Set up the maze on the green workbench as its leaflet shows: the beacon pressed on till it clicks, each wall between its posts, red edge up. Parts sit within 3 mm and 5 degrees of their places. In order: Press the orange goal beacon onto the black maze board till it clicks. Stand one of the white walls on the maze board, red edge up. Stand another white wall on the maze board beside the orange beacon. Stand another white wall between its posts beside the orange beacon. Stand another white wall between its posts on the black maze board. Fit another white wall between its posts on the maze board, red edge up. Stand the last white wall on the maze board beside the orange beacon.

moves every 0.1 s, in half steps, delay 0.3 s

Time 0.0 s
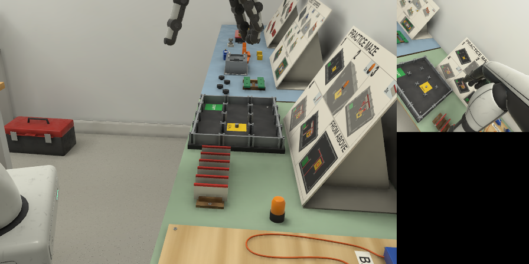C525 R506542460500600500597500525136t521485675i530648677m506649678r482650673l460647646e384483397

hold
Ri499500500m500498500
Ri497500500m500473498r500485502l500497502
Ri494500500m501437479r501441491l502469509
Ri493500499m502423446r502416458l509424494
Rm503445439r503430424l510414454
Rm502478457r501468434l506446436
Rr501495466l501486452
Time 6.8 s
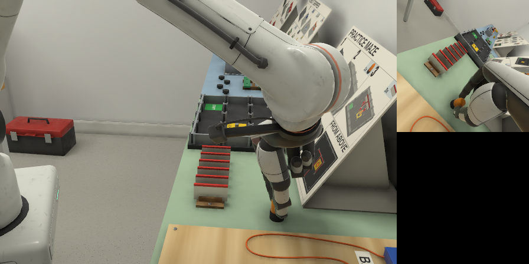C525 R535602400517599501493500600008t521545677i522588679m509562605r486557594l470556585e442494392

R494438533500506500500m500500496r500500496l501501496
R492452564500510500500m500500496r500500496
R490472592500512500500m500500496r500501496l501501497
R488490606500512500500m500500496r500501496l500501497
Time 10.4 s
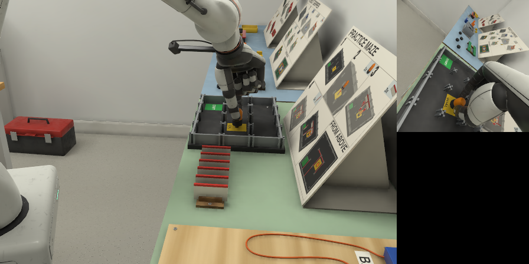C525 R525597494517598498527498596006t522548676i522586678m509564590r486561580l469559573e428488419

R498516499
R499520497
R497520497
hold
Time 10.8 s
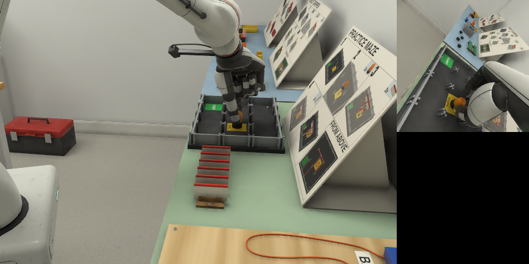C525 R525599494518598498528497596006t522548676i522586678m510564589r486561580l469559573e428488420

R499510497
R499502497
R499496497
R499492497
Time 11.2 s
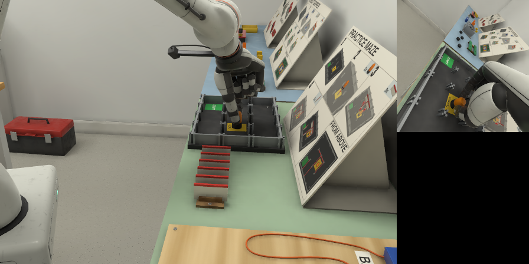C525 R525599494518598498528497596006t522548676i522586678m510564589r486561580l469559573e428488420

R499492497
R499492497
hold
hold
R499494497t501513496i502487496
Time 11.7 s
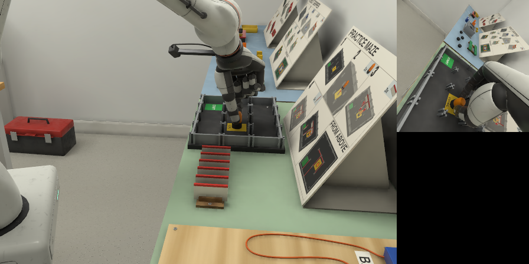C525 R525599494517598497527498596006t522548676i522586678m510563589r486561580l469559573e428488419

R499496497t499500500i500499500
Rt500499500i500501500
R499492497t500499500i500501500
R499490497t500498500i500501500
R498490499t500498500i500502500
R498494499t500497499i499503499
Rt500497500m500500501r500500501l500500501
Rt500497500i500502500m500500503r500500504l500500504
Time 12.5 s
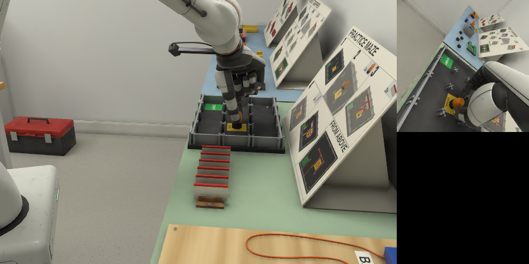C525 R525598494518598498528497596010t522545676i522589678m509563589r486561580l469559573e428488419

Rm500498510r500497508l500499505
R499494497t499501501i500499501m499498516r500496512l502496511
R498472495t499503501i500493500m499499513r500497510
R497454488500498500500i500495500
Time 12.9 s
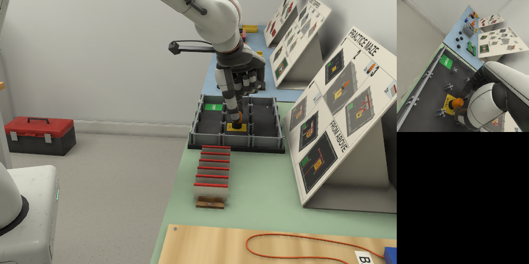C525 R525597494517598498528498596015t522542676i521592677m510563590r486561581l468559574e428488419

R489462451501496503500t500505500i500494500l500500501
R482486411499494506500t500505500i500496500
R479498393501494507500t500503499i500497499
R480500391500494509500t501511497i502489497m500500497r500500497l500501498
